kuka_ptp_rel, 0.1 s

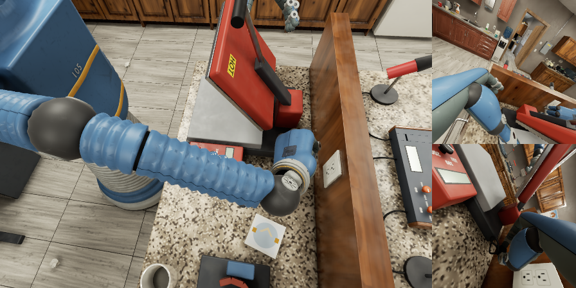R joints 107 11 9 42 -130 57 38, 966 -212 85, 55 16 -82, -12 99 12, 5, tips 27 57 197, 28 104 199, 11 72 101, -19 69 90. L joints 135 46 31 98 -15 -9 25, 808 230 255, 13 -83 -54, -96 -24 13, 154, tips 26 17 196, 37 -167 199, 7 -168 200, -22 -169 194. Torso joints 266. Camera 776 -536 781, -13 45 -88, 99 15 -7

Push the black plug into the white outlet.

R: PTP_REL {A1 0.20, A2 0.07, A3 -0.03, A4 0.27, A5 0.01, A6 -0.02, A7 -0.08}
R: GRIP(0.0)
